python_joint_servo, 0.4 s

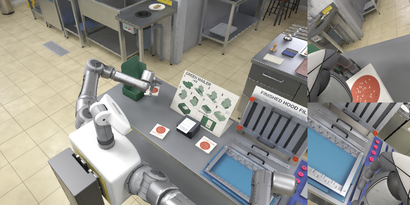R joints 48 117 -59 120 97 -49 24, 470 -564 223, -21 0 -98, 98 0 -21, 11, tips 16 31 122, 18 70 124, 7 47 80, -11 43 71. L joints 77 72 -94 104 49 -67 101, 707 412 113, 0 2 -100, -80 -60 -1, 94, tips 9 6 133, 25 -105 136, 6 -105 135, -11 -106 131. Torso joints 745. Base. Camera -224 -568 1245, 51 53 -68, 72 -70 -1
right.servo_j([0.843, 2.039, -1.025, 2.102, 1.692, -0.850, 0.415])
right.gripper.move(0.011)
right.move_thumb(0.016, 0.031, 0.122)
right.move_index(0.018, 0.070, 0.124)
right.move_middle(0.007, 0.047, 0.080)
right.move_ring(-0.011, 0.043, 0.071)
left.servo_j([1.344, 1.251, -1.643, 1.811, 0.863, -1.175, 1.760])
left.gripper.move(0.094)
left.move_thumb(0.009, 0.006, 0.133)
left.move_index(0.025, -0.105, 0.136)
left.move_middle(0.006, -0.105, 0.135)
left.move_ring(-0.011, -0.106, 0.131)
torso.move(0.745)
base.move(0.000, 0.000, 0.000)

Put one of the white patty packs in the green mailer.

right.servo_j([0.838, 2.037, -1.029, 2.104, 1.684, -0.842, 0.419])
right.move_thumb(0.016, 0.031, 0.123)
right.move_middle(0.007, 0.047, 0.081)
right.move_ring(-0.011, 0.044, 0.072)
left.servo_j([1.290, 1.365, -1.649, 1.686, 0.910, -0.804, 1.345])
left.gripper.move(0.080)
left.move_thumb(0.006, -0.012, 0.134)
left.move_index(0.024, -0.096, 0.138)
left.move_middle(0.006, -0.099, 0.136)
left.move_ring(-0.011, -0.102, 0.132)
torso.move(0.748)
